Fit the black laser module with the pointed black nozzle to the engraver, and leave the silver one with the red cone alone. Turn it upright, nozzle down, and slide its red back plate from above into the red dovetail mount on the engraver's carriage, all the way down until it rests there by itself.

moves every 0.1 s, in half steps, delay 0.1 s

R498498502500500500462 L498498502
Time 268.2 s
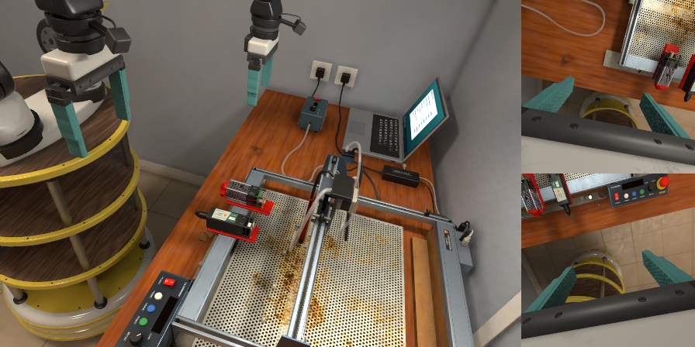C540 R444590376500600500471500404110e363506410 L512609461500600500471500404110e432524495

R510504505500500502500
R529516509502500504500
R551528515501500506500
R566540519503500510500
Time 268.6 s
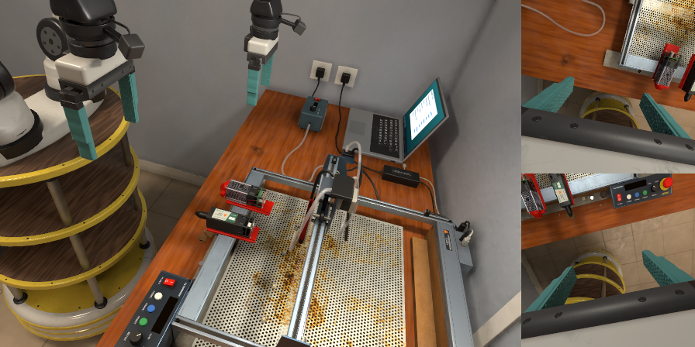C540 R448592377497600501471500404109e367507408 L512609461500600500471500404110e432524495

R574548522503498510500
R574552524503498510500
R572554524503500510500
R570558521503500510500
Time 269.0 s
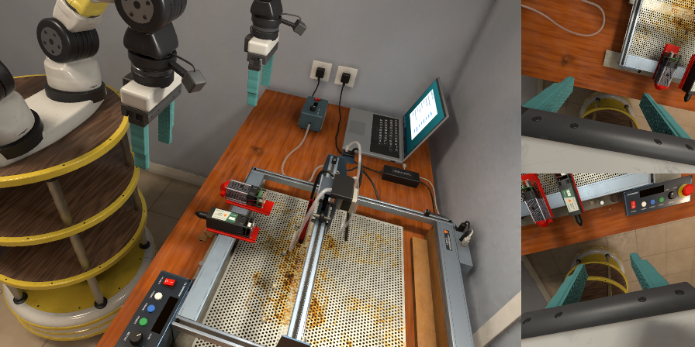C540 R465603381489599503472500404072e387514404 L512609461500600500471500404110e432524495

R566562521503498510500
R564564521503498510500
R562566519503500510500
R558570518503500510500
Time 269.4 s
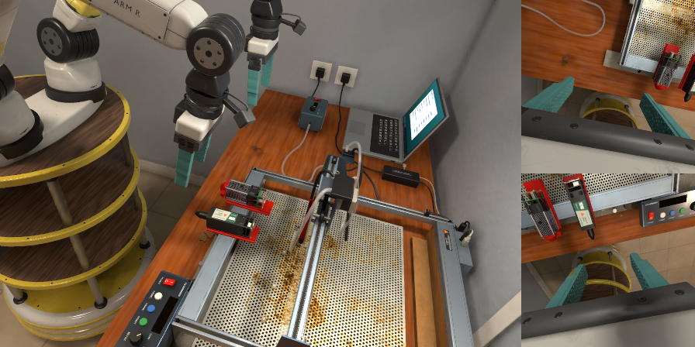C540 R480617386480598506472500404072e407527402 L512609461500600500471500404110e432523495

R555572516503498510500
R551576513503498512500
R541572510503500512500
R531566507503500510500
